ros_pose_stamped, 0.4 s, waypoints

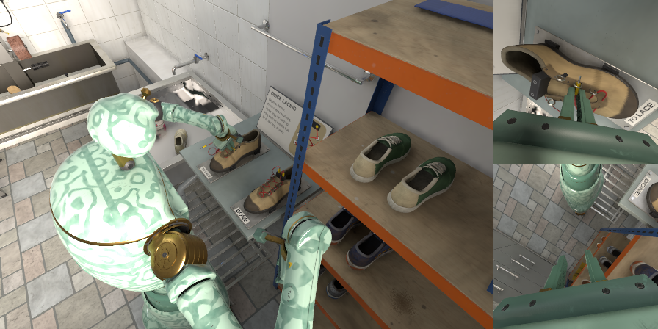R 236 -422 288, -12 12 -99, 71 71 0, 34. L 496 203 97, 36 15 -92, -91 -16 -38, 7. Base. Camera 29 -574 974, 39 54 -74, 80 -60 -2
right_pose: {position: {x: 0.2361, y: -0.4225, z: 0.2876}, orientation: {x: -0.380, y: -0.921, z: -0.030, w: 0.080}}
right_gripper: {position: 0.0340}
left_pose: {position: {x: 0.4957, y: 0.2033, z: 0.0965}, orientation: {x: -0.755, y: 0.625, z: -0.093, w: 0.174}}
left_gripper: {position: 0.0068}
base: {forward: 0.0000, left: 0.0000, turn_left: 0.000}

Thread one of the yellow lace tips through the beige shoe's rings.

right_pose: {position: {x: 0.2362, y: -0.4218, z: 0.2879}, orientation: {x: -0.380, y: -0.921, z: -0.033, w: 0.081}}
left_pose: {position: {x: 0.4973, y: 0.1999, z: 0.0968}, orientation: {x: -0.757, y: 0.624, z: -0.095, w: 0.171}}
left_gripper: {position: 0.0000}
base: {forward: 0.0002, left: 0.0000, turn_left: -0.001}
